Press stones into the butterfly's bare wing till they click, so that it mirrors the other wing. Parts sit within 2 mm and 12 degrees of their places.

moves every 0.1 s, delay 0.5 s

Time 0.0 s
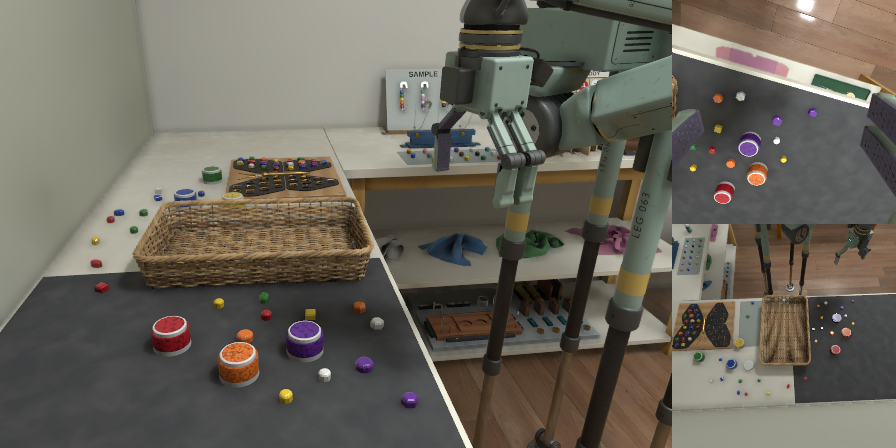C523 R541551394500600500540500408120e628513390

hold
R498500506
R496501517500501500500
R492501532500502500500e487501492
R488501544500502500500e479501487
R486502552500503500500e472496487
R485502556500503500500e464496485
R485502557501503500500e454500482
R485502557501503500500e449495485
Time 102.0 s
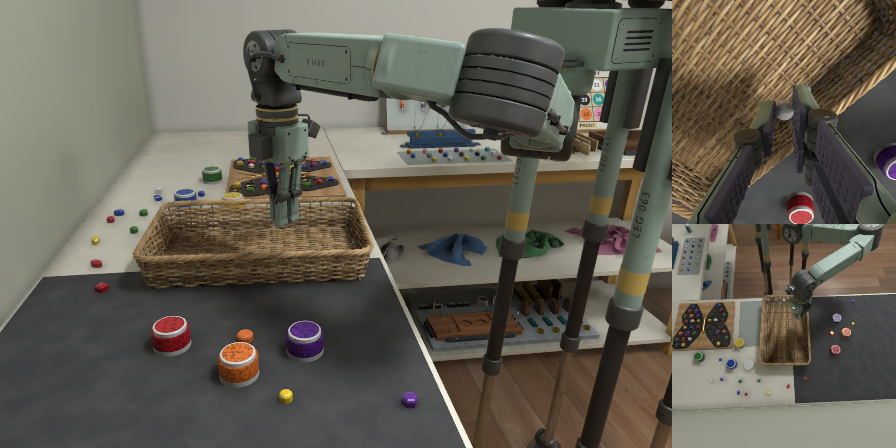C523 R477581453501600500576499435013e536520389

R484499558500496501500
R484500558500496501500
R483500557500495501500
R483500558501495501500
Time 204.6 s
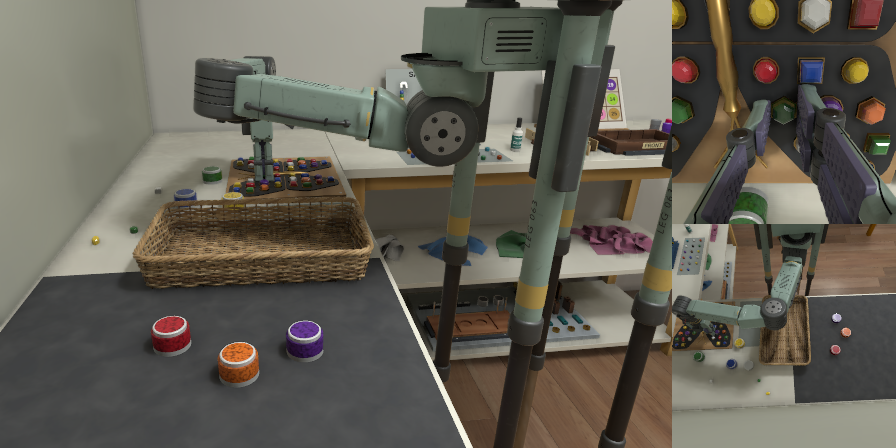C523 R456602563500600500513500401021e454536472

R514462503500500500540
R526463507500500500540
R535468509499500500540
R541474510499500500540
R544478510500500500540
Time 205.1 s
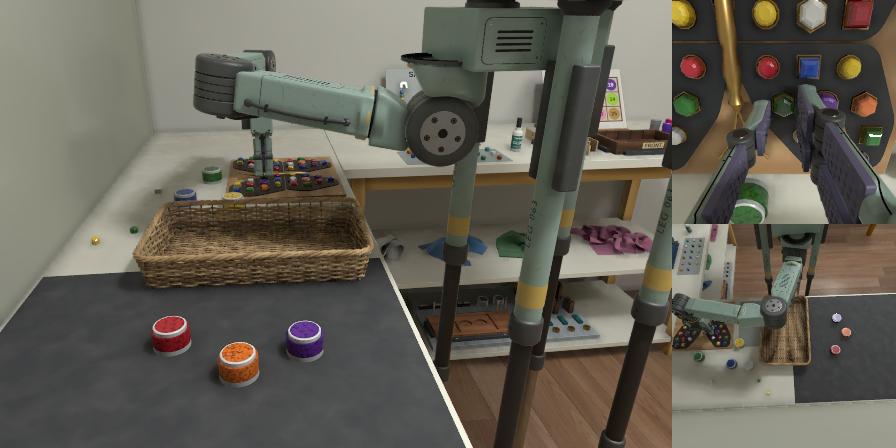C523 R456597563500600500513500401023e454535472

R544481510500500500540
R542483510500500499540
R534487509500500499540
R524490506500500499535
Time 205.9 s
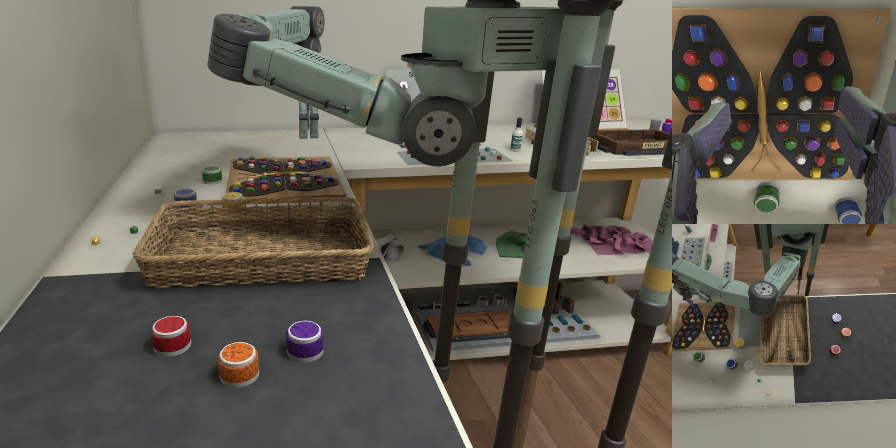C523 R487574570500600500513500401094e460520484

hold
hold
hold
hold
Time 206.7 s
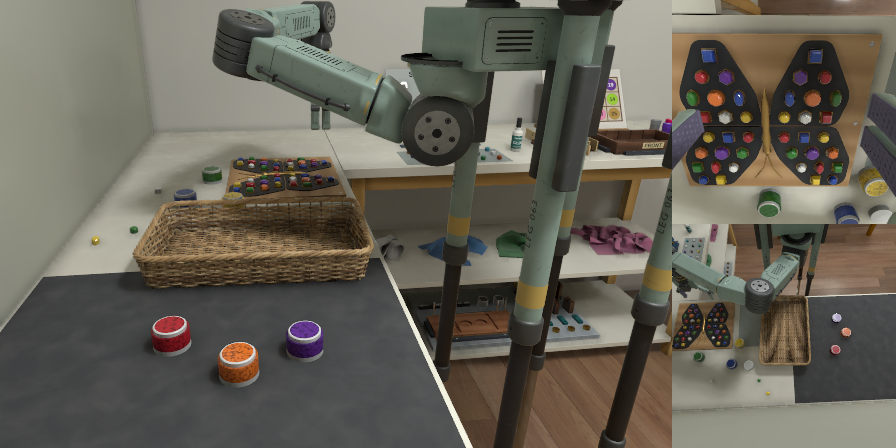C523 R490573571500600500513500401120e461519485

hold
hold
hold
hold
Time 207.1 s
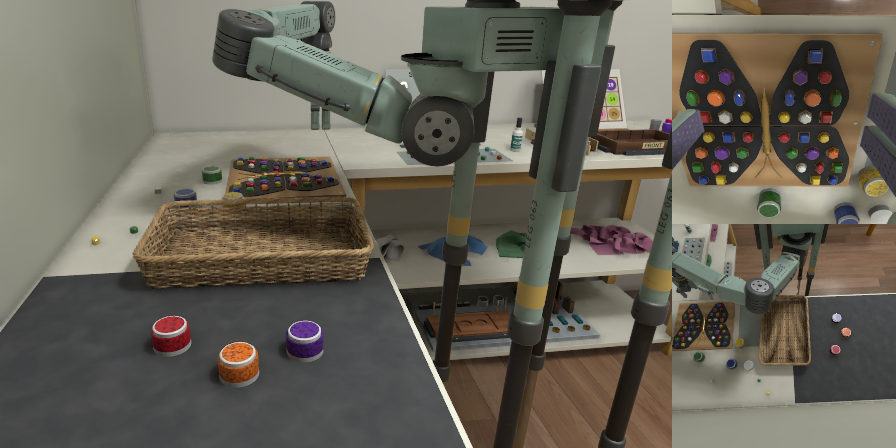C523 R490573571500600500513500401120e461519485

done
